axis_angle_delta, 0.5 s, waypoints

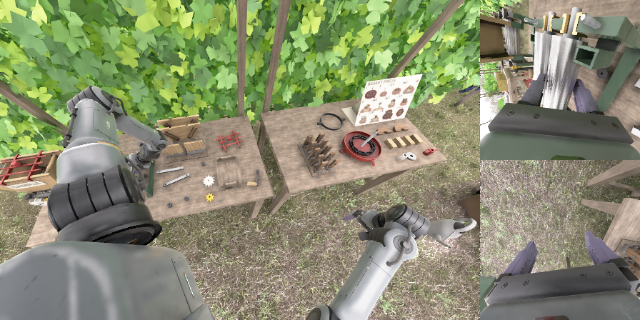R 628 -132 223, 0 0 -100, 0 100 0, 94. L -95 699 127, -73 29 -62, 58 -21 -79, 56. Base. Head 57 60. Camera 196 56 905, 27 42 -87, 84 -54 0

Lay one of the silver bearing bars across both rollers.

right position: 0.0 0.0 0.0
left position: 0.0 -0.1 0.0; rotation: -0.97 -0.11 0.20 0.5
base: 0.0 0.0 0.0
head: -0.1 0.0
